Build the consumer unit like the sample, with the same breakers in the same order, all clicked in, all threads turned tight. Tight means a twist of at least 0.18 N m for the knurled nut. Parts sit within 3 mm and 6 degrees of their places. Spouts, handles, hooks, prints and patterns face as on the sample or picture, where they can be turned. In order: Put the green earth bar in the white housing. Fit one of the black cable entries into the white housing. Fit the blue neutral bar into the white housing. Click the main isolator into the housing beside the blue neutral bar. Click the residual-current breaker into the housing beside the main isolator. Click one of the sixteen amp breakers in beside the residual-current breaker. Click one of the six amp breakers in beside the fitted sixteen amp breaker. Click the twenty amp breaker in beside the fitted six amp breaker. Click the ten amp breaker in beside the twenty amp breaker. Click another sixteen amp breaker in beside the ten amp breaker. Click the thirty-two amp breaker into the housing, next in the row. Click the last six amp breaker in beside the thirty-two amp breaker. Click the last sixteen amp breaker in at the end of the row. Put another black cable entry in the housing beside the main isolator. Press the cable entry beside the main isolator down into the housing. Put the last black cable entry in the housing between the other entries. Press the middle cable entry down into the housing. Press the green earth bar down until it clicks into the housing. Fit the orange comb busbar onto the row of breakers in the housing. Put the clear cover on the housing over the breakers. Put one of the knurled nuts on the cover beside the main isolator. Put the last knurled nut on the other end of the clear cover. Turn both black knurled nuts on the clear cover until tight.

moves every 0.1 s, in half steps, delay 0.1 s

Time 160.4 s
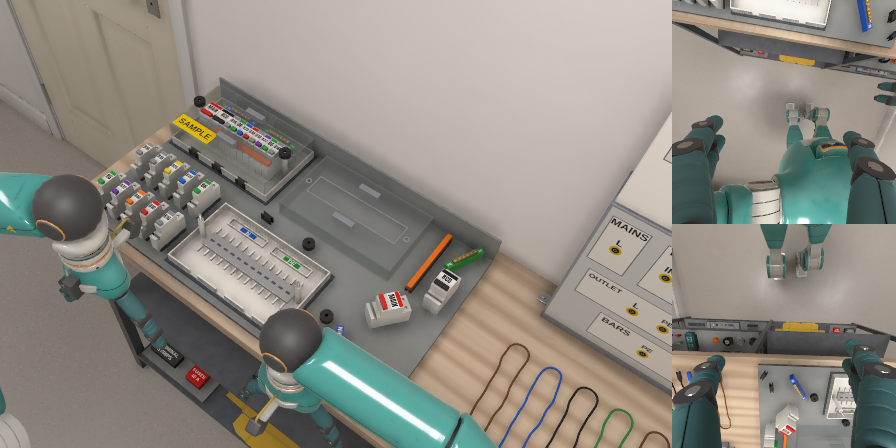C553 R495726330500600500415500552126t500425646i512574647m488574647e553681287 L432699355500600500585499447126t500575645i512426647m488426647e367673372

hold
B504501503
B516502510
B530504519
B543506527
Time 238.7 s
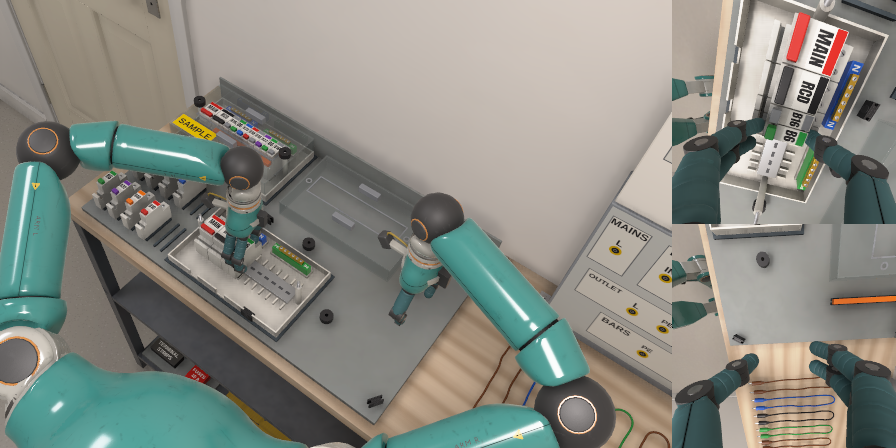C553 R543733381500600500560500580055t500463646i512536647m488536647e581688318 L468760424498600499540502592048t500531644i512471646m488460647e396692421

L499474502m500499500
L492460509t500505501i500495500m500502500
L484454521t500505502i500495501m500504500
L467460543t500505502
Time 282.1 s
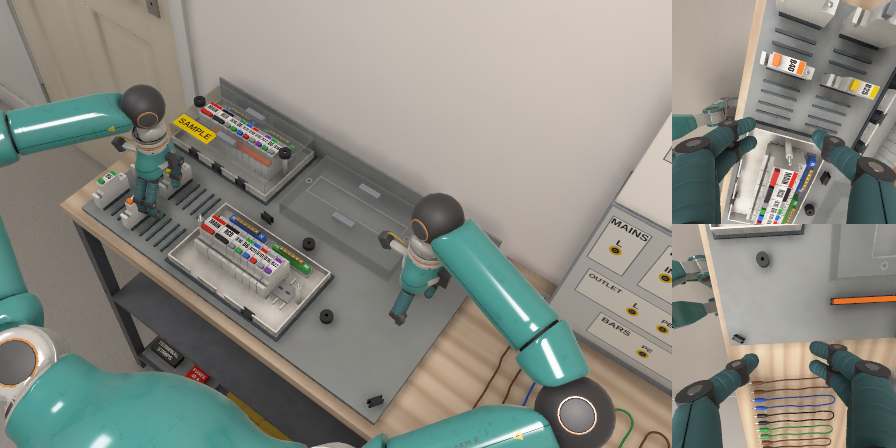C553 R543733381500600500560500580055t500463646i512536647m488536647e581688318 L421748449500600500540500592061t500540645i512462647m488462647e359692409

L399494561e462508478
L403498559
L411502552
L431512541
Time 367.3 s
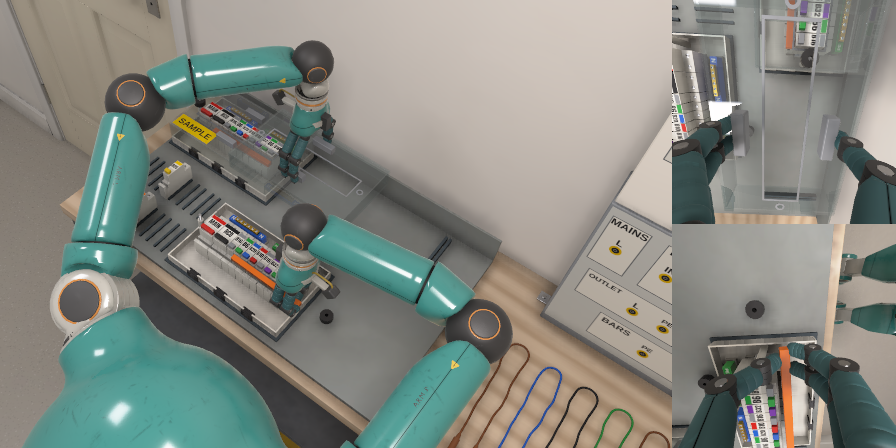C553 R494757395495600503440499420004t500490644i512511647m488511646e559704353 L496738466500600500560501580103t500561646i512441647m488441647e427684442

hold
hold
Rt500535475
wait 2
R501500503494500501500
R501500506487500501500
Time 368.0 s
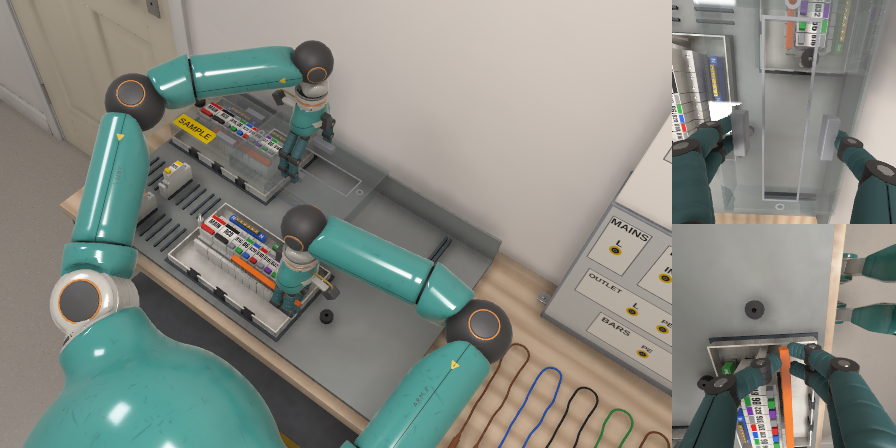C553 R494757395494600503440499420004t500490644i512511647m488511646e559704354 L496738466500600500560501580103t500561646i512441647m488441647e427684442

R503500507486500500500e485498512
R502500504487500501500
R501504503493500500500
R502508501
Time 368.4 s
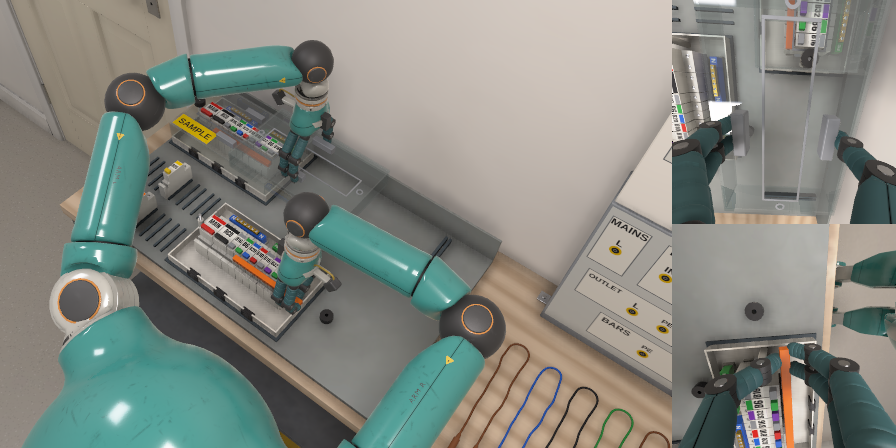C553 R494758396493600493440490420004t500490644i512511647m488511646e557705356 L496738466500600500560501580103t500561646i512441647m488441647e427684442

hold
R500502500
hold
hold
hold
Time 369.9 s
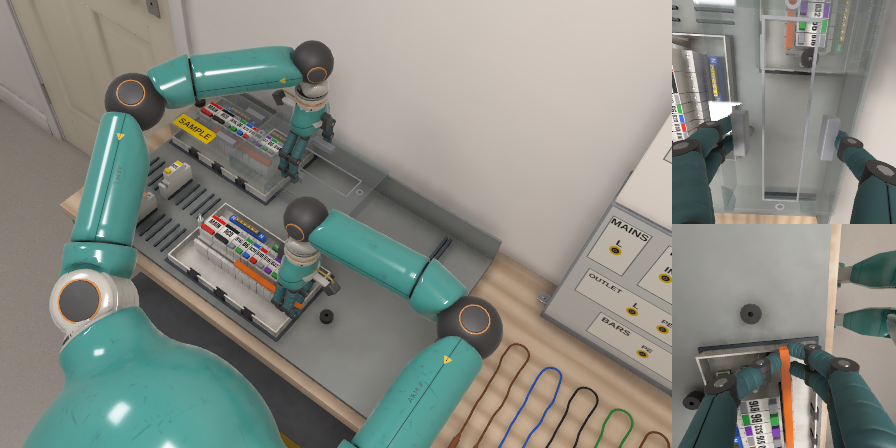C553 R494762396494600492439490421004t500490644i512511647m488511646e557707356 L496738466500600500560501580103t500561646i512441647m488441647e427684442

hold
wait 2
Rt500519490i500481491m500481491
R500498500t500501500i500499500m500499500
Rt500499500i500501500m500501500
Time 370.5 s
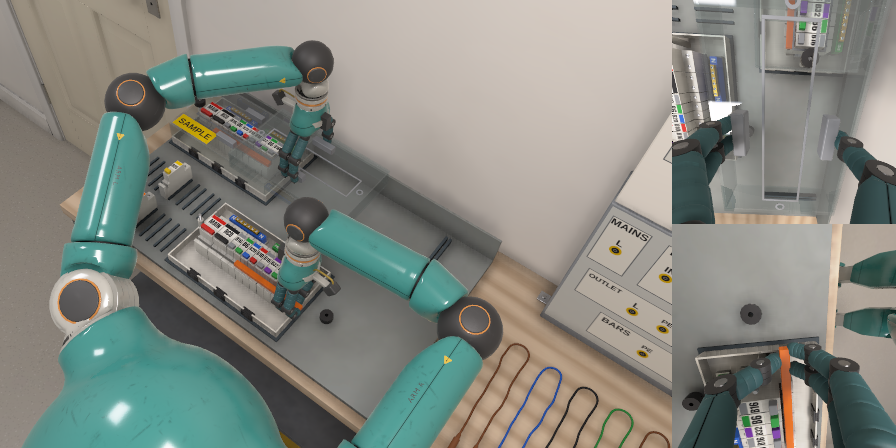C553 R494762396494600492440490421005t500489644i512511647m488511646e557707356 L496738466500600500560501580103t500561646i512441647m488441647e427684442

Rt500498500i500503500m500503500
R504500493505500496500t500497499i500503499m500503499
R511502486513500491500t500492500i500509500m500508500
R519506474519498486500t500486501i500513500m500512500
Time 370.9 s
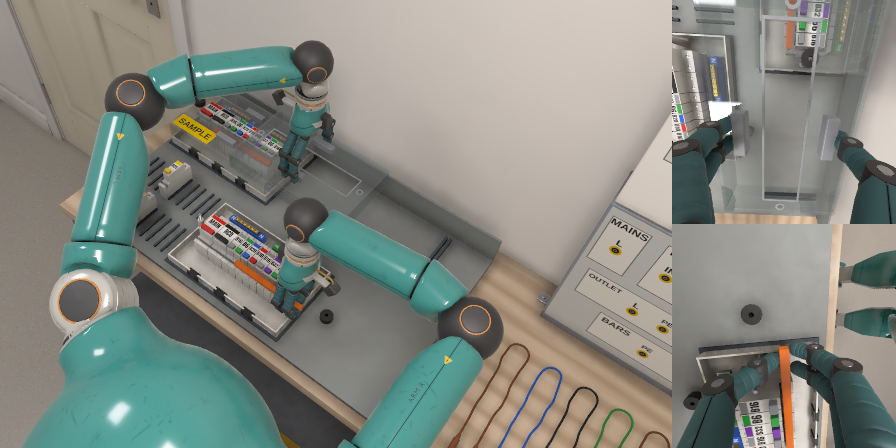C553 R495762395496600495439494421012t500486644i512514647m488515646e558706354 L496738466500600500560501580103t500561646i512441647m488441647e427684442

R520508465525498480500t500489501i500510500
R503510462527500477500e499466490
R483510463526500479500
R476506478519500486500
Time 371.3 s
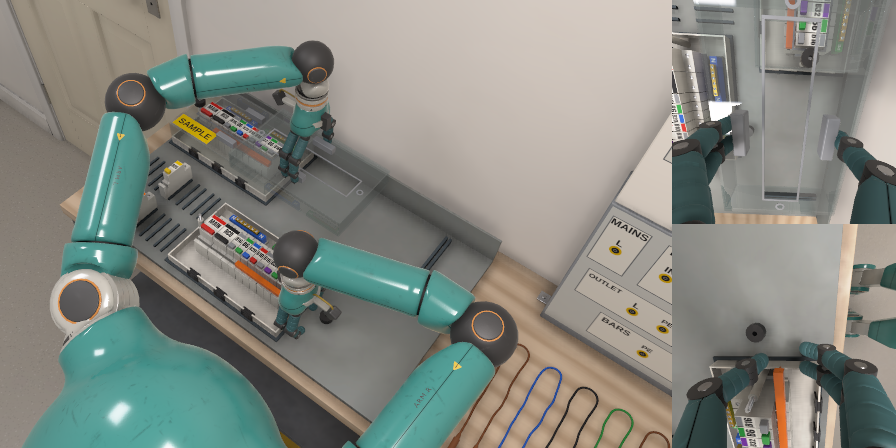C553 R497764388511598514441518422035t500474645i512525647m488525647e559700352 L496738466500600500560501580103t500561646i512441647m488441647e427685442

R477504495510500492500
R477504506
R474502514
R473500520
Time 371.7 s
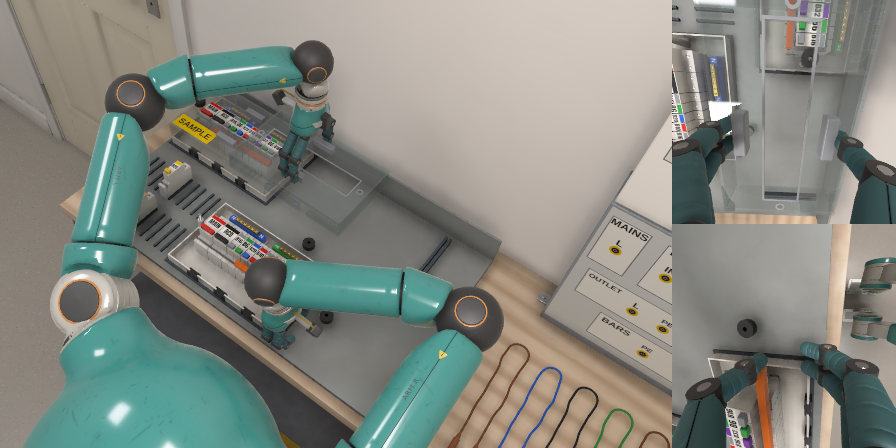C553 R492764388517596521442527423036t500473645i512526647m488526647e553699357 L496738466500600500560501580103t500561646i512441647m488441647e427684442

R474500519
R478500516
R481500514
R489500510
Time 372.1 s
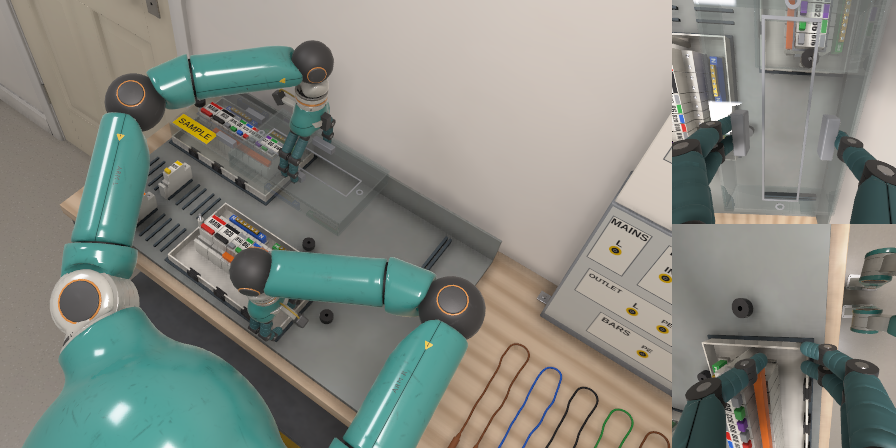C553 R487764392517596521442527423036t500473645i512526647m488526647e548699360 L496738466500600500560501580103t500561646i512441647m488441647e427684442

hold
hold
hold
hold
R497498501
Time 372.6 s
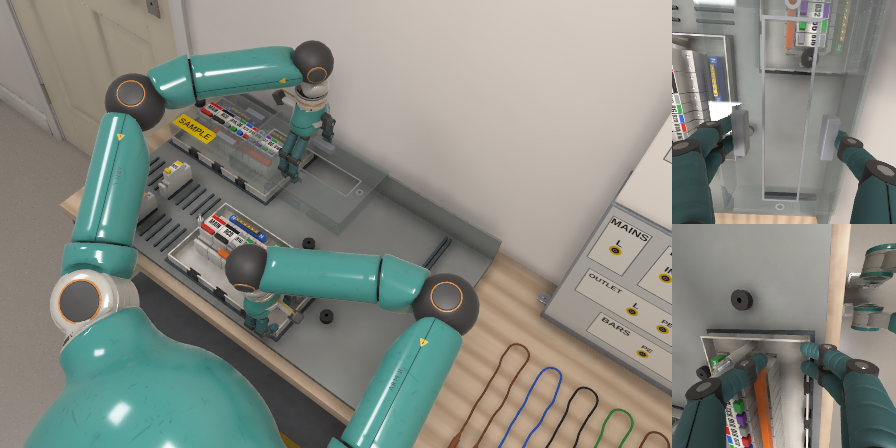C553 R486764393516596521442527423036t500473645i512526647m488526647e547699361 L496738466500600500560501580103t500561646i512441647m488441647e427684442

R494498506
R493498507501500498500
R494498506
R495498504
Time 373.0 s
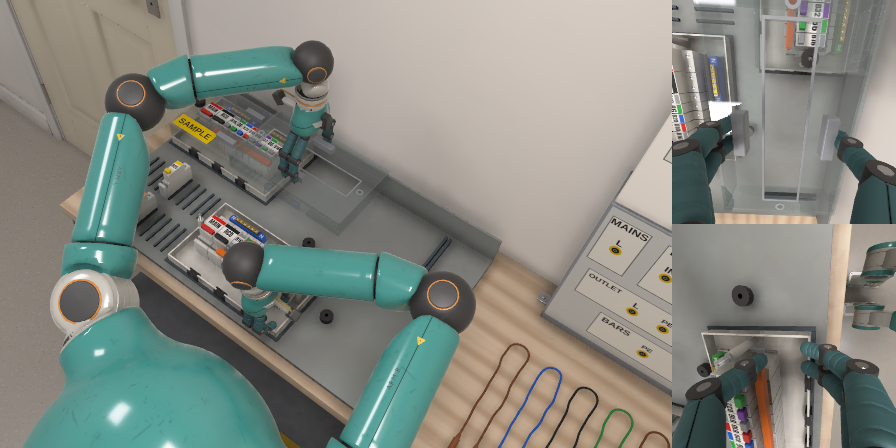C553 R485764394517596521442527423036t500473645i512526647m488526647e546699361 L496738466500600500560501580103t500561646i512441647m488441647e427684442

hold
R502500497
R505500496
R505500496
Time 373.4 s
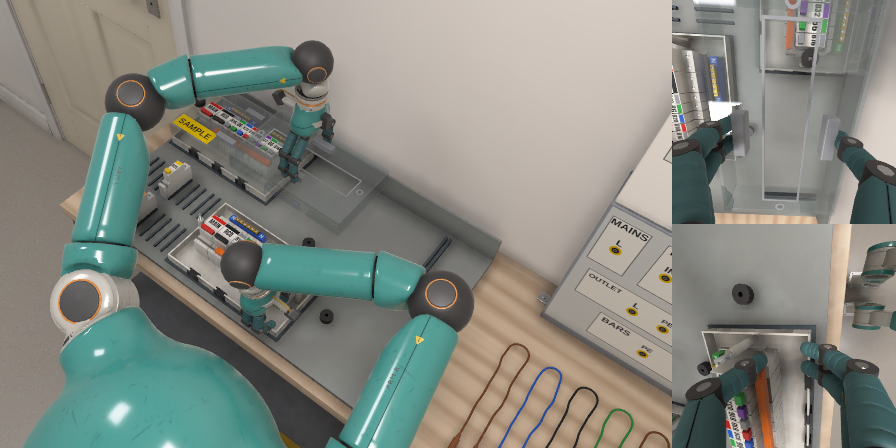C553 R485764394517596521442527423036t500473645i512526647m488526647e546699361 L496738466500600500560501580103t500561646i512441647m488441647e427684442

R505498496
R503490499
R500478500
R497456505501500498500
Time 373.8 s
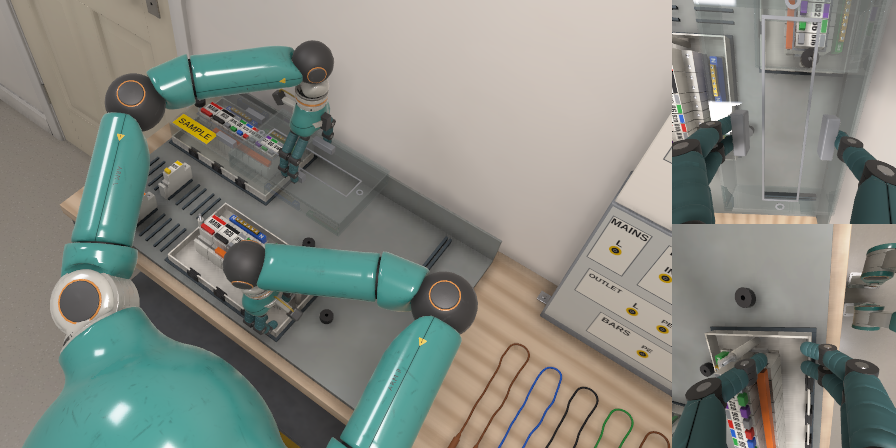C553 R486761393517596521442527423036t500473645i512526647m488526647e547697361 L496738466500600500560501580103t500561646i512441647m488441647e427684442

R493438515505500496500
R484438528505500496500e472458499
R476452541505500496500
R469478559505500496500
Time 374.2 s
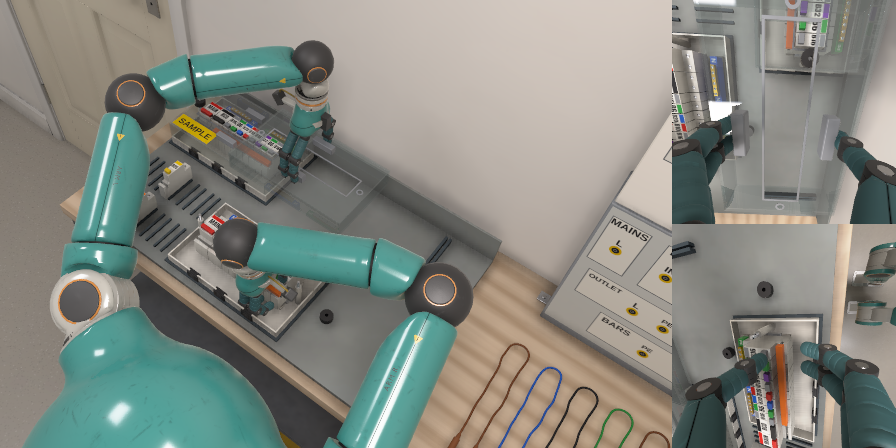C553 R483750398519595524443531424036t500473645i512526647m488526647e543691360 L496738466500600500560501580103t500561646i512441647m488441647e427684442

R464502570506500494500
R464518570508498495500
R466526559
R479526536503500499500
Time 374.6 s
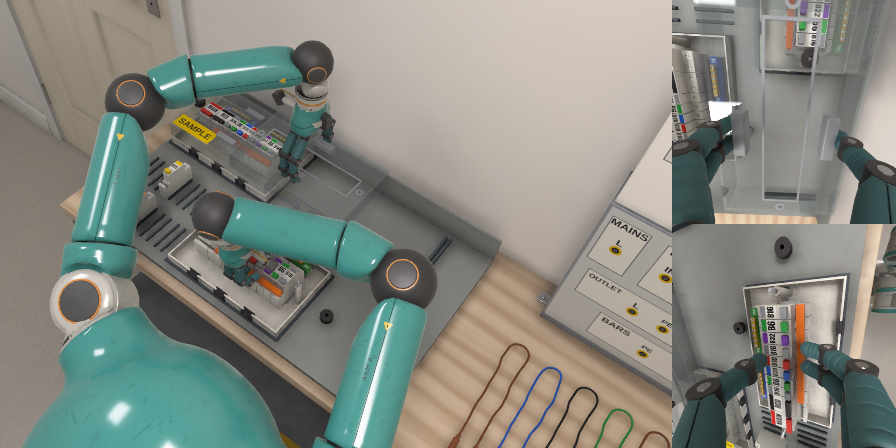C553 R475752414522594528444535425036t500473645i512526647m488526647e529693367 L496738466500600500560501580103t500561646i512441647m488441647e427684442

R491522518
hold
R499504502
hold
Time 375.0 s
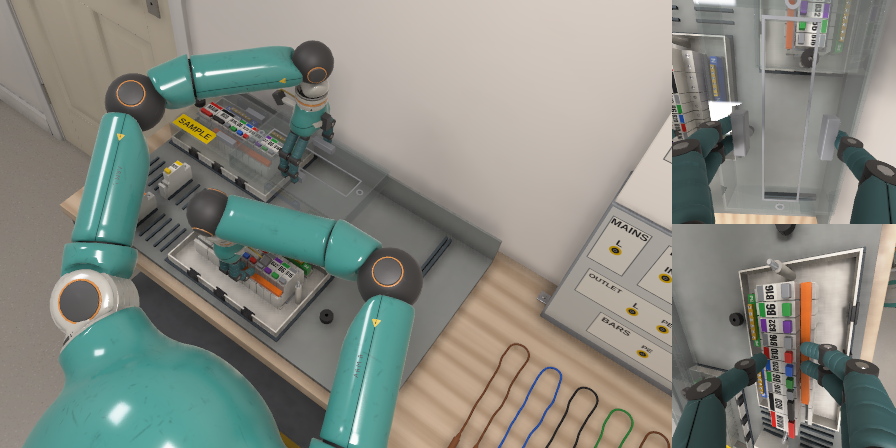C553 R474755417522593528444536425036t500473645i512526647m488526647e527695368 L496738466500600500560501580103t500561646i512441647m488441647e427684442

hold
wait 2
R500500500503500499500
R500508500
R500516500
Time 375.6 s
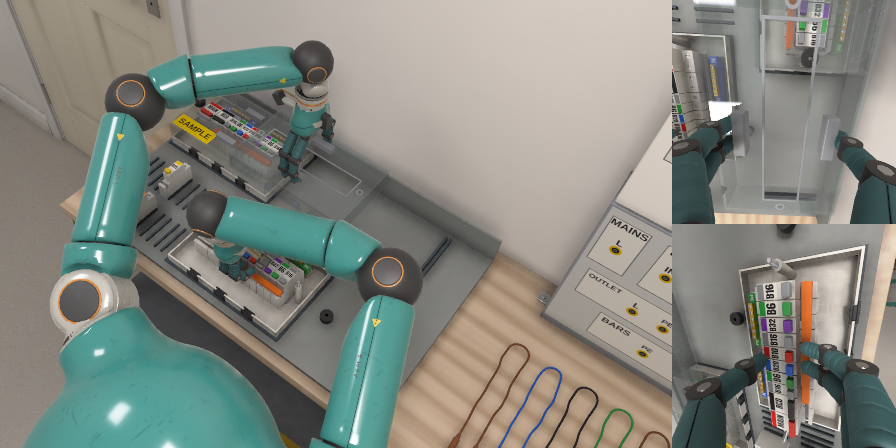C553 R474755417523593529444537426036t500473645i512526647m488526647e527695368 L496738466500600500560501580103t500561646i512441647m488441647e427684442

R499518502
R501516503
R502520504i500502501
R504522505i500504502m500503502
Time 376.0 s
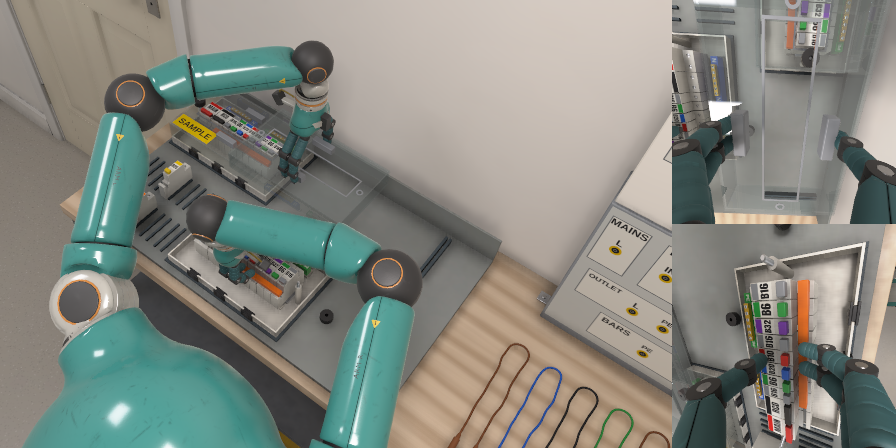C553 R473757416522593529445537425033t500473645i512522645m488523645e527696368 L496738466500600500560500580103t500561646i512441647m488441647e427684442

R505522508m500505502
Ri500507503m500506503
Ri500508503m500507503
R506520509i500509504m500508504
R505512508i500510504m500509504e498496499
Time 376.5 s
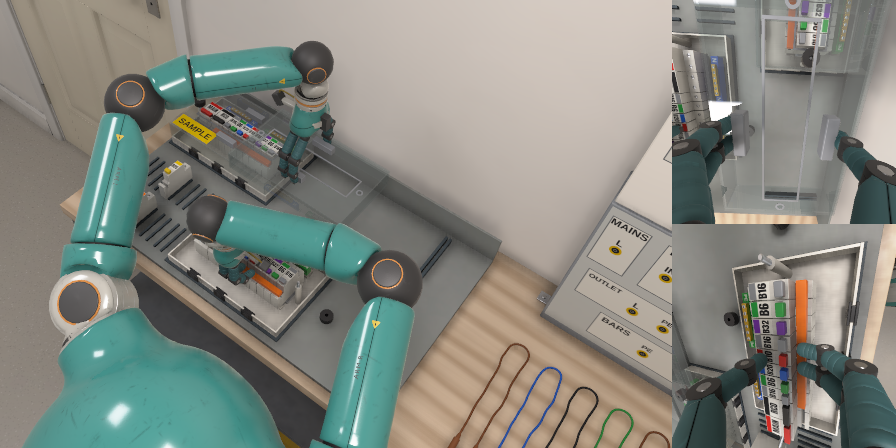C553 R473757416522593529444536425032t500473645i512522645m488522645e528696368 L496738465500600500560500580103t500561646i512441647m488441647e427684442

R504504505i500510504m500510504
R502498504i500510503
R499492502m500508503
R498488499i500508502m500507502
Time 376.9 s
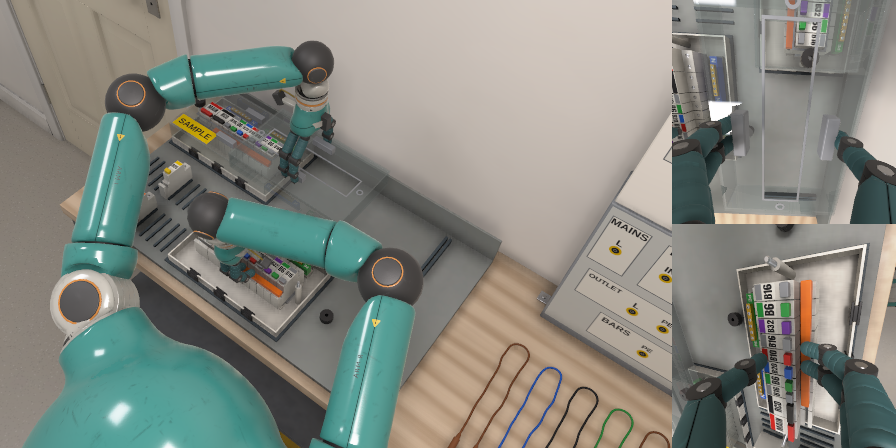C553 R474755417522593529444537425039t500473645i512529648m488528648e527694368 L496738466500600500560501580103t500561646i512441647m488441647e427685442

R498488499
R500492500i500496499m500498499
Ri500494498m500494498
Ri500494498
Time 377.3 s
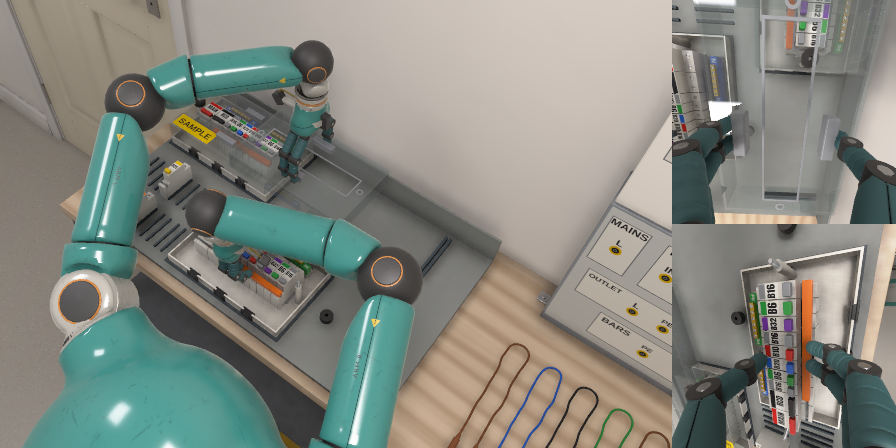C553 R473754417523593529444537426039t500473645i512529648m488530648e527694368 L496738466500600500560500580103t500561646i512441647m488441647e427684442

hold
hold
R508490495m500499499
R518480490
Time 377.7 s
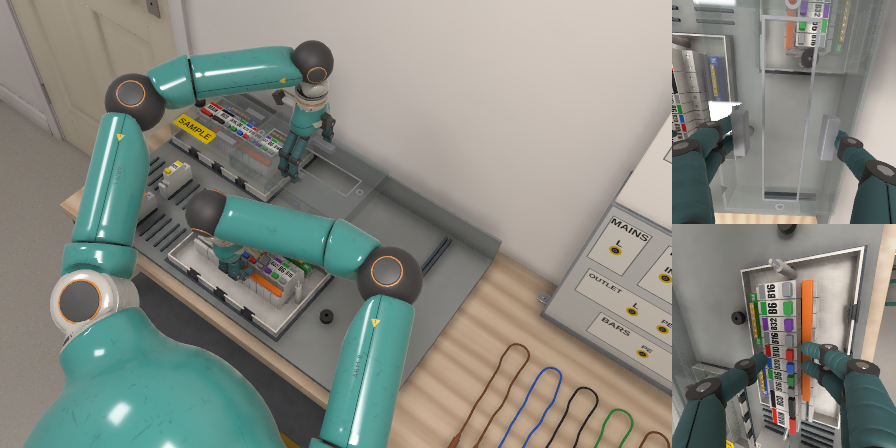C553 R474753416523593529444537426036t500473645i512527647m488526647e528693367 L496738466500600500560501580103t500561646i512441647m488441647e427684442

R542472479496500502500
R567470467492500505500 L499498497
R590470456489500510500 L495498490
R604472450485500512500e603496440 L488494478
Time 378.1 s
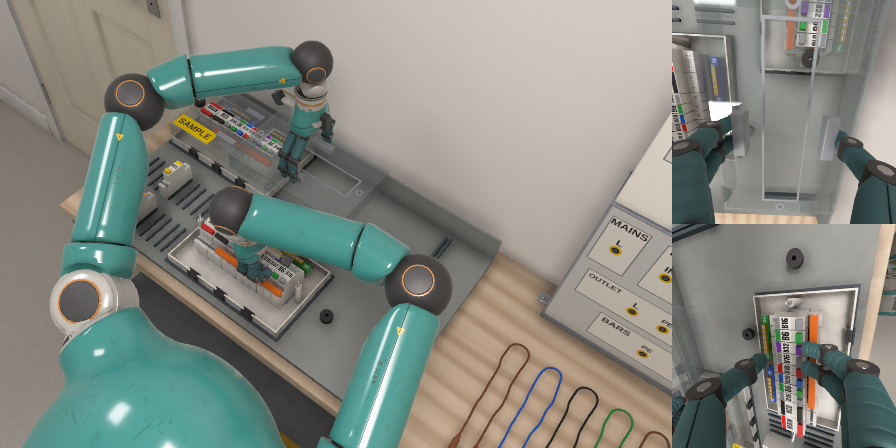C553 R488747409519595525443531424036t500473645i512527647m488526646e543691360 L496738465500600500560501580103t500561646i512441647m488441647e426684442

R608474446482500512500 L472490458
R608472446481500511500 L458486440
R608474446481500511500 L446482422
R608474446482500512500e574508419 L440480409e429486488
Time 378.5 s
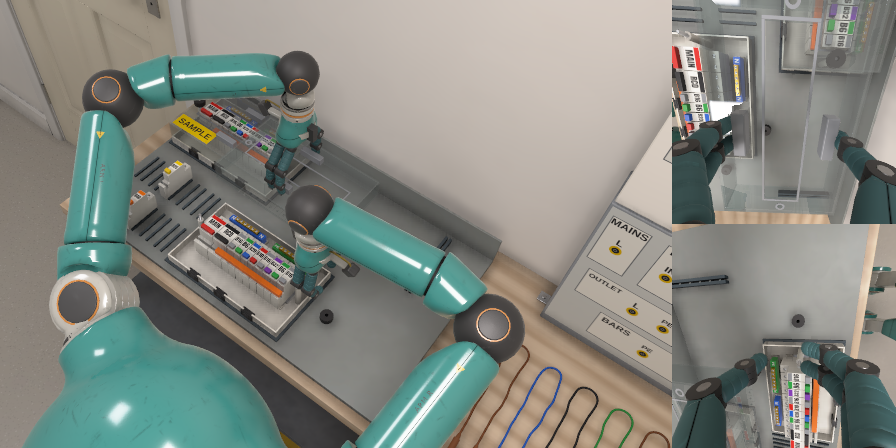C553 R512741397509599512441515421036t500473645i512527647m488526646e564693344 L487735452500600500560500580103t500561646i512441647m488441647e414682441

R608474446484500511500e563506417 L436480404e432492487
R607474448484500511500e553508422 L438482405e439504491
R596478455486502507500e540508431 L442488413e449514498
R580482461491502503500e528504442 L450494427e460516500
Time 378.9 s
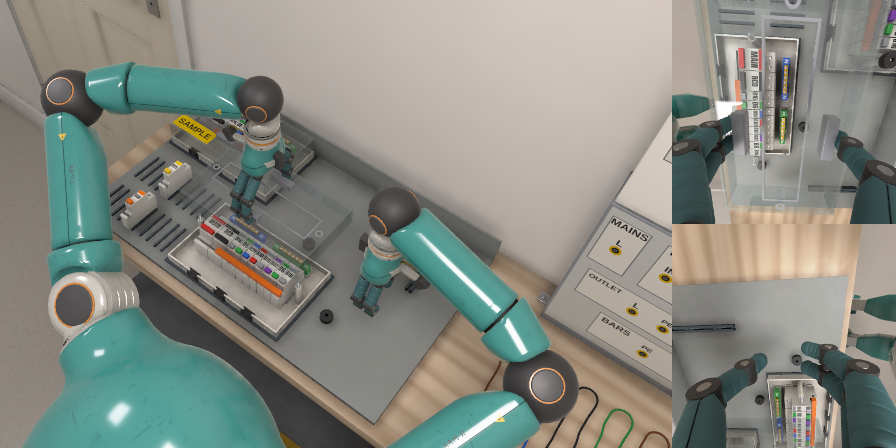C553 R535735385501600501440501420036t500473645i512527647m488526646e576695326 L474732432500600501560499580103t500561646i512441647m488441647e401682439

R556488472494500501500 L463508450e474512500
R534492484 L479524470e486508500
R516496494 L491540487497500501500
L498552496
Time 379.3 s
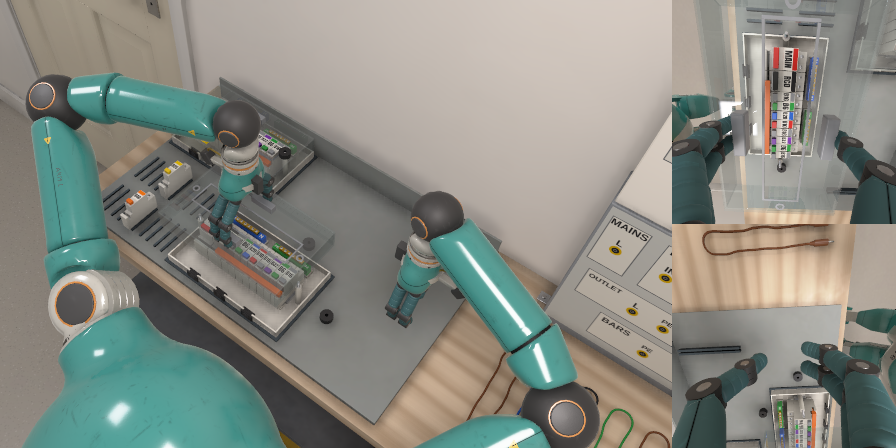C553 R543733381500600499440499420036t500473645i512527647m488526646e579695320 L469737424500600500560500580103t500561646i512441647m488441647e396685439

R500500500500500500500 L500558500
L502556501
L500542500
L500528500
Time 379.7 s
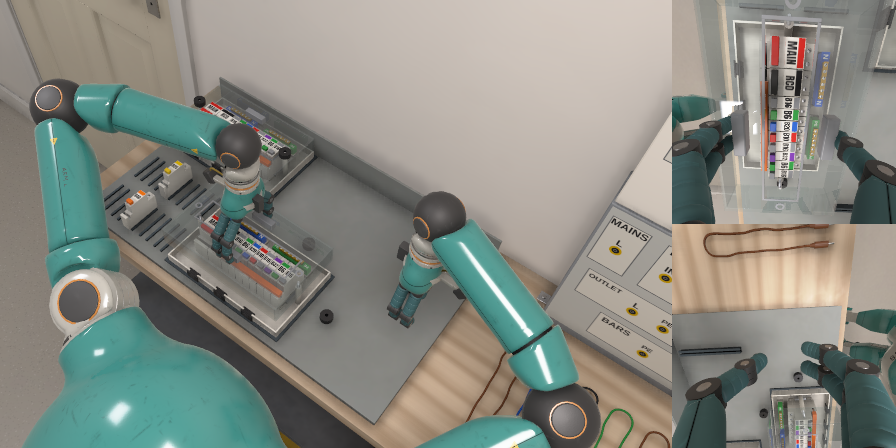C553 R543733381500600499440499420036t500473645i512527647m488526646e579695320 L469749424500600499560501580103t500561646i512441647m488441647e397689441

L500514500
hold
hold
hold
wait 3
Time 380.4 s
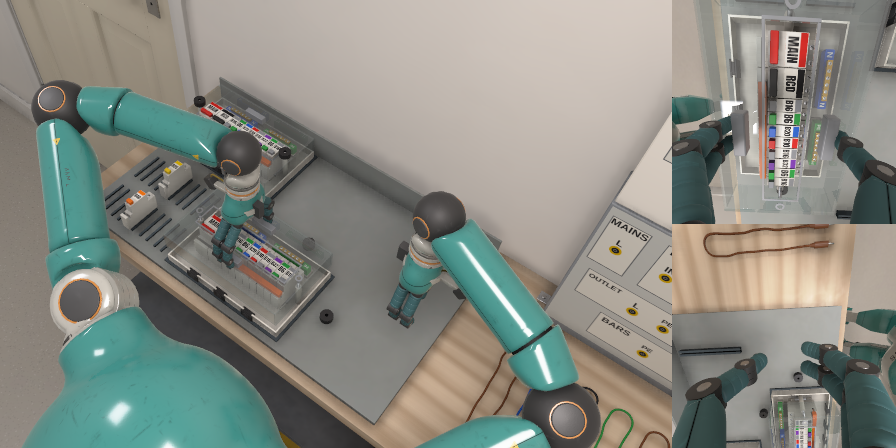C553 R543733381500600499440499420036t500473645i512527647m488526646e579695320 L469751424500600499560501580103t500561646i512441647m488441647e397689441

L498498499
L498500499503498499500
L499508497
L499516497500500500500
L498522499
